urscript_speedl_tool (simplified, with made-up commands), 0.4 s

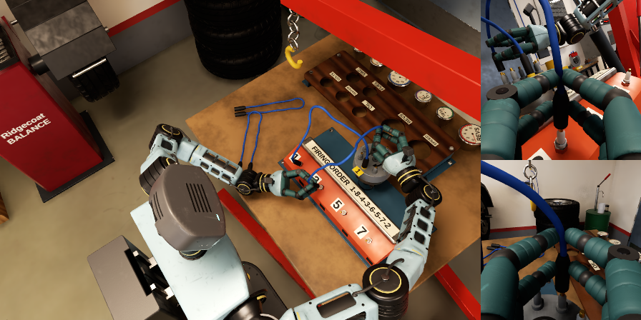R 292 961 618, -31 0 95, 95 -2 31, 3, tips 18 -8 132, 19 11 132, -19 14 130, -19 -10 130. L 86 1071 522, 92 -30 -24, -12 36 -92, 0, tips 18 6 131, 19 -6 130, -19 -12 130, -19 13 131. Base. Camera 1215, -11 86 50, 99 12 0

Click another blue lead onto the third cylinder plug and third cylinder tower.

right: speedl(in_tool([-0.025, -0.001, 0.000, 0.00, -0.02, 0.00]), a=5)
right: rq_move(255)
right: set_thumb([0.000, 0.000, 0.000])
right: set_index([0.000, 0.000, 0.000])
right: set_middle([0.000, 0.000, 0.000])
right: set_ring([0.000, 0.000, 0.000])
left: speedl(in_tool([-0.025, -0.001, 0.003, 0.00, -0.04, 0.00]), a=5)
left: rq_move(255)
left: set_thumb([0.000, 0.000, 0.000])
left: set_index([0.000, 0.000, 0.000])
left: set_middle([0.000, 0.000, 0.000])
left: set_ring([0.000, 0.000, 0.000])
set_base([0.000, 0.000, 0.000])
